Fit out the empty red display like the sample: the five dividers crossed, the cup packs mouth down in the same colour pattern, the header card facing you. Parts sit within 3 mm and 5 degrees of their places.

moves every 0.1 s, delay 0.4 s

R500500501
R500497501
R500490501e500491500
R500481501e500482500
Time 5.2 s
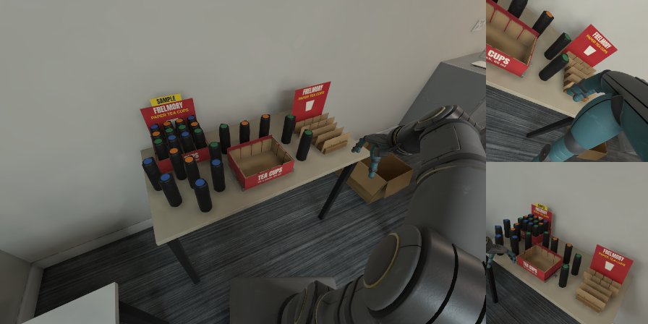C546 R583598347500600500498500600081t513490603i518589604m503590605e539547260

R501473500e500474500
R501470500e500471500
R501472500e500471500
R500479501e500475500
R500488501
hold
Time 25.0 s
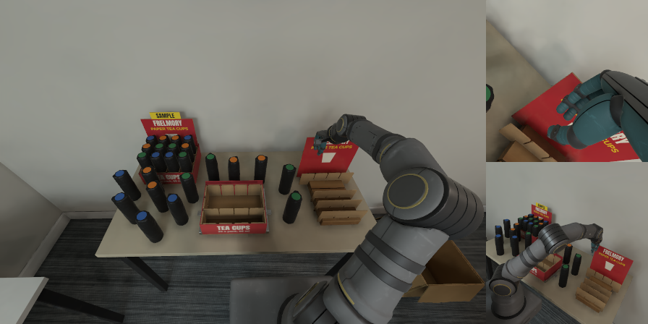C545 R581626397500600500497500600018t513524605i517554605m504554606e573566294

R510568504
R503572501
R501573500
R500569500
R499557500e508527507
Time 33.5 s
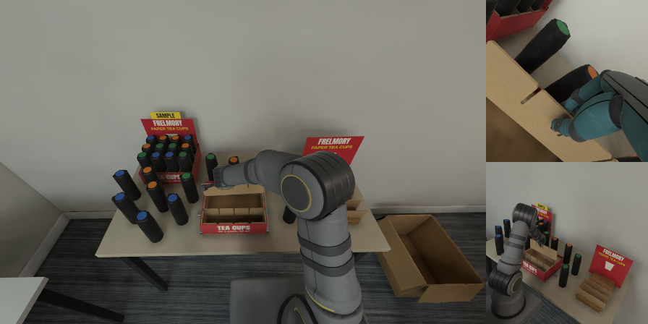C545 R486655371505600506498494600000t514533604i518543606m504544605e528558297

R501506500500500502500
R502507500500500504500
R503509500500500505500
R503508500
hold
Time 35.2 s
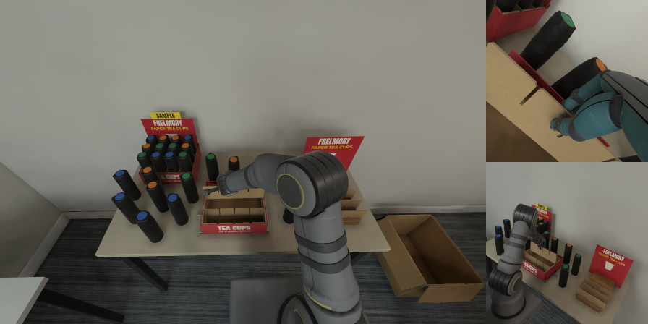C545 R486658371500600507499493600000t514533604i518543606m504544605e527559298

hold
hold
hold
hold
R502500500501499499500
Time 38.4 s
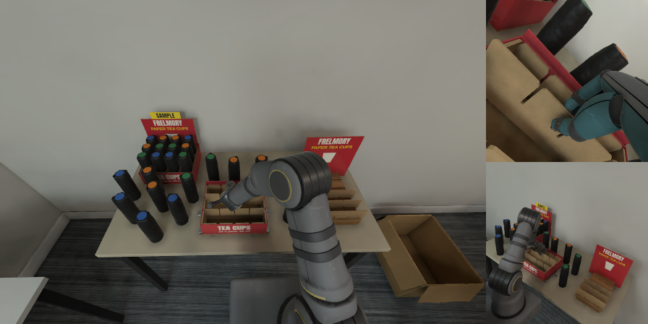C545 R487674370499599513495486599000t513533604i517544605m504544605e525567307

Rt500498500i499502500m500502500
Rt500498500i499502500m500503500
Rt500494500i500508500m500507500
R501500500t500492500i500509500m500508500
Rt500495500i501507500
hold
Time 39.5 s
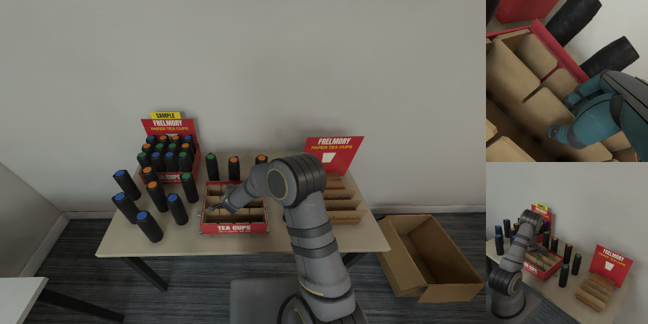C545 R487677370499599513495486599018t513524604i518555606m504554606e525569309

R501481500
R501464500
R500448500
R500436500
R500430500
R500428500
R500431500
R500443500
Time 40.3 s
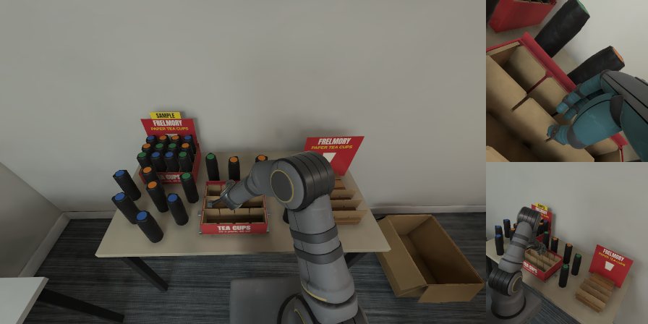C545 R487666370499599514495486599018t513524604i518555606m504554606e526561300

R501458500
R501475500
hold
hold
hold
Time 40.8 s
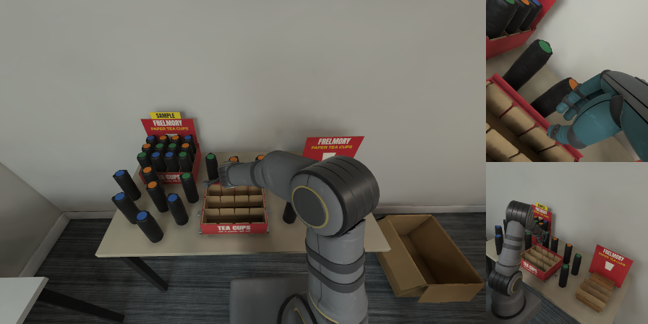C545 R487640370499599514495486599018t513524604i518555606m504554606e531552286

hold
hold
R502500501
R508501506
R519501515502501501500
R534502526503501501500
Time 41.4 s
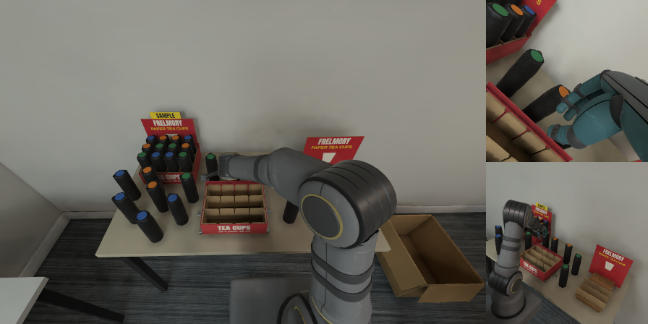C545 R487635370499599514495486599018t513524604i518555606m504554606e532551285

R552502535505501502500e506502507
R572503541505500501500e508502509
R590504541505500500500e509503509
R608504535504500499500e511503510
R622504523503500498500e513504509
R631502508501499497500e514503508
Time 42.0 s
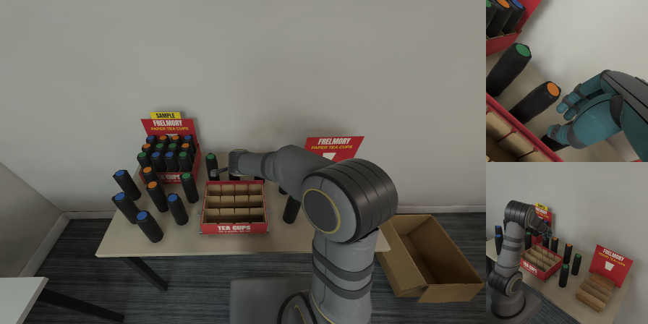C545 R501636381497598518496482598018t513524604i518555606m504554606e534552287

R635501489498499497500e515504507
R633501470494499497500e515503506
R625499453491500497500e515503505
R613497440489500498500e513502503
R596495433489501500500e511502502
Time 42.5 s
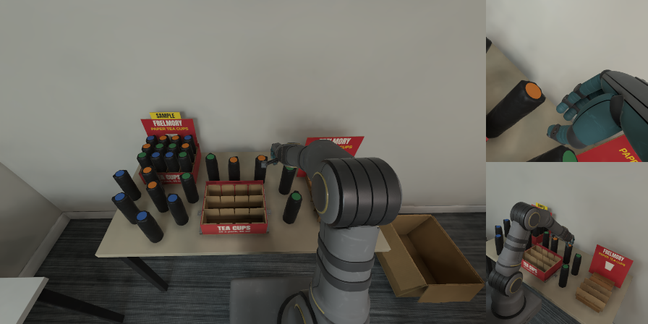C545 R542638390499598521495479598018t513524604i518555606m504554606e539553291

R579493433489502501500e510501501
R561493439490502501500e508501501
R543493450491502501500e505500500
R527495466494502501500e503500500
R514497481
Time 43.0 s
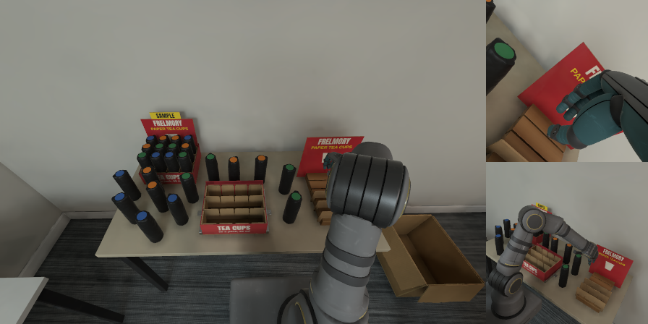C545 R591637367501600508494492599018t513524604i518555606m504554606e544554292

hold
hold
R501500500499500500500
hold
hold
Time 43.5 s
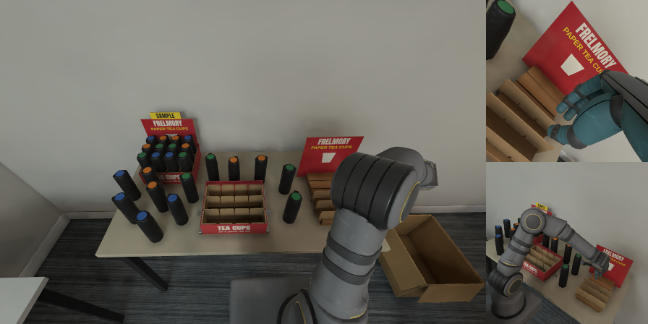C545 R602635354500600501496499600018t513524604i518555606m504554606e545554292

R499506500
R499514499
R499528499
R499541500
R499552501
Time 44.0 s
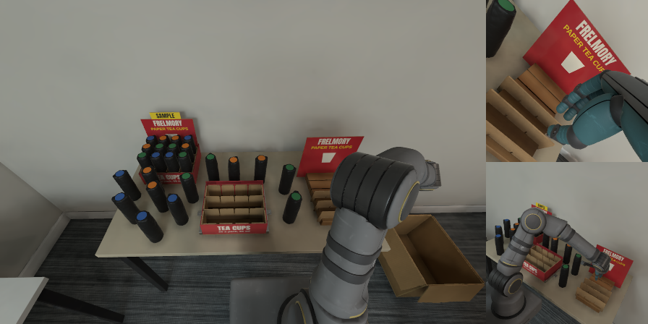C545 R602635353500600500496500600018t513524604i518555606m504554606e545554292

R500558500
R501559500
R500556499
R500545500
R500532500
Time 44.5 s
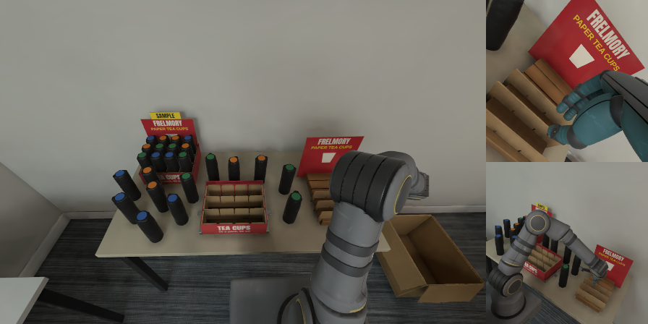C545 R602651353500600500496500600018t513524604i518555606m504554606e548559299

R500518500
hold
R500503500
hold
hold
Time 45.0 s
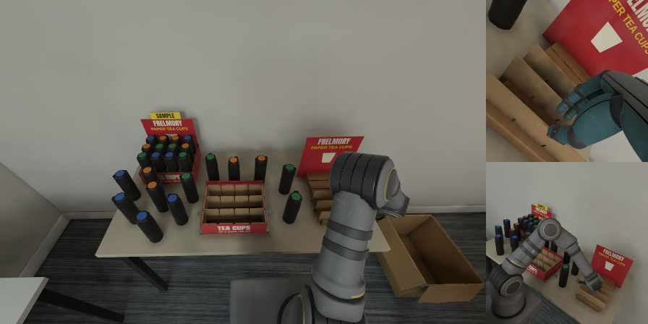C545 R602668353500600500496500600018t513524604i518555606m504554606e553567307

hold
R500507500
R499514500t499503500i500495499m500496499
R499521500499500501500t499505500i500493499m500494499
R499522500t500505500m500494500
R499516501t500505500i500495500m500495500
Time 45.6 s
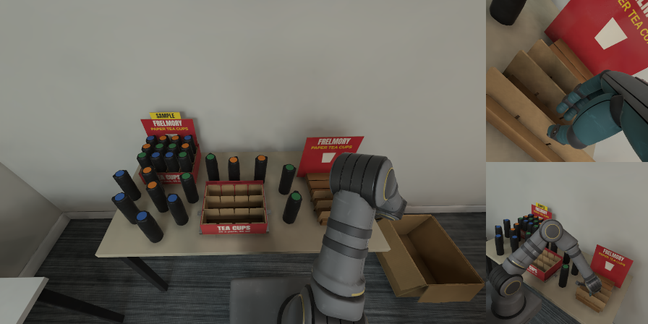C545 R602669353500600500496500600018t513524604i518555606m504554606e553568307

R499509500t500505500i500496500m500496500
Rt500504500i500496500m500495500
R500501500t500505500i500495500m500495500
Rt500501500i500498500m500500499
Rt501508497i500496498m500499499
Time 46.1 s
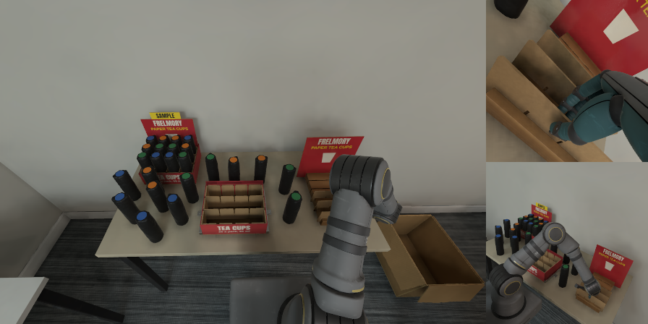C545 R601676353499600499496501600004t513531605i518547605m504547605e555572310

Rt502514494i499493496m500498498
Rt502517493i499491496m500496498
Rt502515494i499490496m500495498
Rm500494497
hold
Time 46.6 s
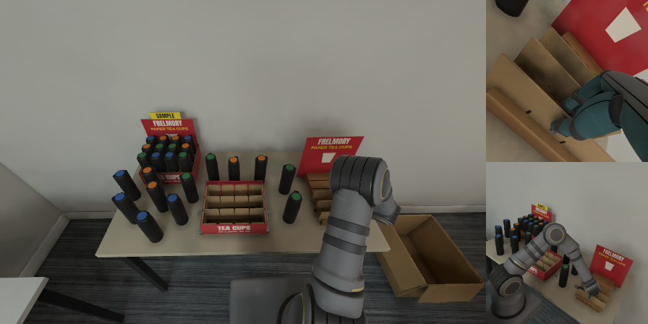C545 R602676353499600499496501600000t513533605i518545605m504545605e555572311

R499500500
hold
hold
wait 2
R500492500
R500482500
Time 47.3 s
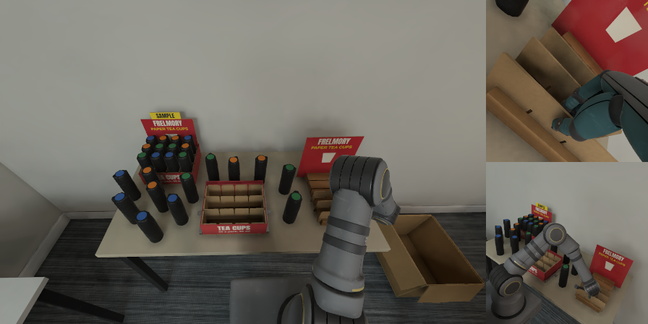C545 R601676353499600499496501600000t513534604i517544605m503545605e555572311

R500470500
R500459500
R500447500
R499437500500500500500
R493431501500498500500
R485430501500495500500t501514494i499489495m501495498
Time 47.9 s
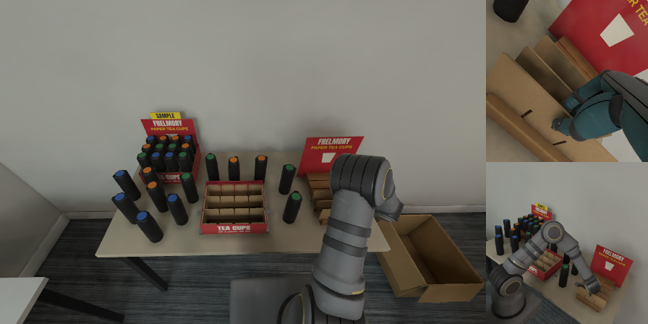C545 R601667353499600499496501600000t513534604i517545605m503545605e553567307

R472435502500490500500
R460443503500486501500
R447456504500481501500
R438470504500478501500
R433483505500476501500
